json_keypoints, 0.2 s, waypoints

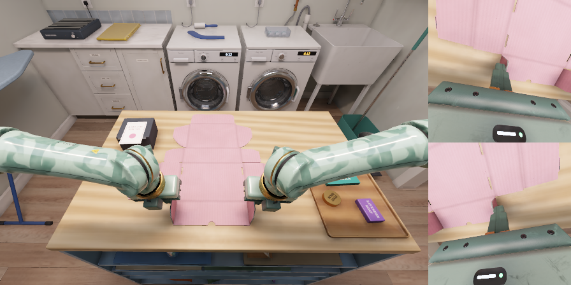R 366 -120 69, 21 8 -97, -1 -100 -9, 0. L 369 128 69, 21 -9 -97, -1 -100 9, 0. Base. Head 0 47. Camera 133 0 553, 68 0 -73, 0 -100 0
{"right": {"points": [340.5, -129.7, 185.6, 366.0, -109.6, 69.7, 365.7, -129.5, 67.9]}, "left": {"points": [344.5, 139.0, 185.6, 369.4, 118.2, 69.6, 369.5, 138.1, 67.8]}, "base": [0.0, 0.0, 0.000], "head": [-0.001, 0.821]}

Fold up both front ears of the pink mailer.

{"right": {"points": [339.9, -119.2, 177.9, 366.3, -86.1, 65.2, 366.1, -105.7, 61.1]}, "left": {"points": [342.9, 127.5, 178.8, 368.7, 93.7, 66.1, 368.8, 113.2, 62.0]}, "base": [0.1, 0.0, 0.000]}
